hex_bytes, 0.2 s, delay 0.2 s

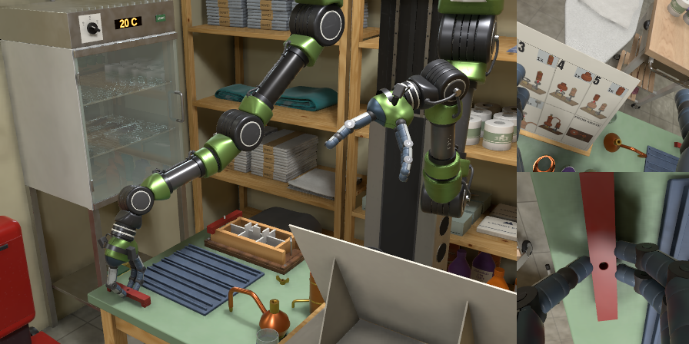R -350 820 1316, 3 100 4, 57 -5 82, 17, tips 0 -17 145, 12 17 146, -12 17 147. L 200 381 1060, -47 59 -66, -88 -28 38, 126, tips 0 75 145, 12 -74 147, -12 -74 147. Base. Camera 1626, -1 36 93, 100 2 0

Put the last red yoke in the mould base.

803808796800800800FC78008008008008008008008008008598257BB800800800000800800800800800800800800800800800800
